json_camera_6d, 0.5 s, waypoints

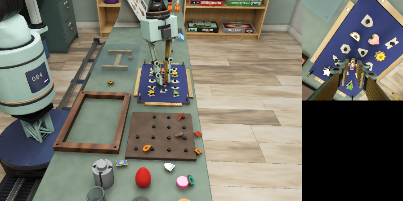R 50 -95 1051, 10 90 44, 88 -28 38, 25. Base. Camera 589, 0 -80 -60
{"arm": {"position": [0.050, -0.095, 1.051], "rotation": [-0.460, -0.348, 0.817, 0.883, -0.279, 0.378], "gripper": 0.025}, "base": [0.000, 0.000, 0.000]}

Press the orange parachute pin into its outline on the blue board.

{"arm": {"position": [0.050, -0.095, 1.051], "rotation": [-0.461, -0.355, 0.814, 0.883, -0.280, 0.378], "gripper": 0.040}, "base": [0.000, 0.000, 0.000]}
